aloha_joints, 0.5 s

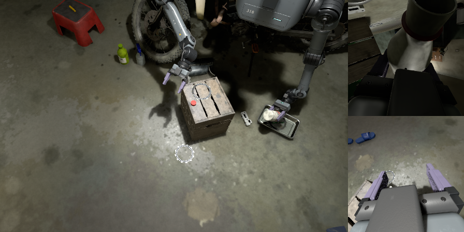R joints 16 67 -71 120 38 -52 60, 455 -332 440, 81 -14 -58, -17 -98 0, 94. L joints -13 16 -3 24 -42 69 127, 218 304 163, 93 -32 -17, 36 83 43, 69. Torso joints 24. Base. Camera 1149 5 1613, -40 -19 -90, -42 91 0
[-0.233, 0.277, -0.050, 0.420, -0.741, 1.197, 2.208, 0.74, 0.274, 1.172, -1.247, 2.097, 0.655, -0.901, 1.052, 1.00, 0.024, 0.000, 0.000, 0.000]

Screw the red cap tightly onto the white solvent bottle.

[-0.232, 0.278, -0.049, 0.421, -0.742, 1.196, 2.208, 0.65, 0.298, 1.169, -1.157, 2.125, 0.310, -1.009, 1.303, 0.61, 0.024, 0.000, 0.000, 0.000]
